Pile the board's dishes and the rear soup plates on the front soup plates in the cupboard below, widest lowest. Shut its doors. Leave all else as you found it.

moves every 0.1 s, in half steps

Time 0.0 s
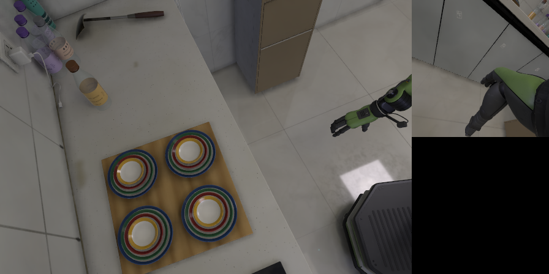C564 R610775374500600500400500490096t515488623i521606624m504606625r487607622e680676403

hold
Rt507504501i500503499m500501500
Rt537527501i501509496m500509499r500504499
Rt558557487i503525486m500522495r499513495
Rt552582467i505531479m500539482r497528485
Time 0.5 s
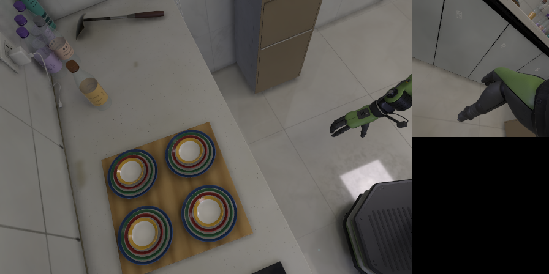C564 R610775374500600500400500490095t537500625i522610622m504611625r487609621e680676403

Rt512589453i505531475m500536479r495531480
Rt487564463i503517483
Ri501503496m501508493r498509492
Rt487511495i501500500m501499501r500503497
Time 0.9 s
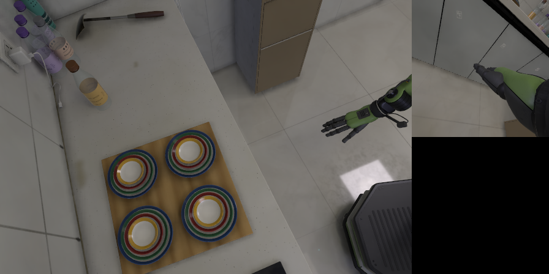C564 R610775374500600500400500490036t567596579i526642599m504651604r483641602e680676403

Rt493498506i501492508m500468519r501489509
Rt491489513i502484513m500414513r503441520
Rt484483516i502479515m501394471r506401493
Rt476481512i502483511m501424442r506411452
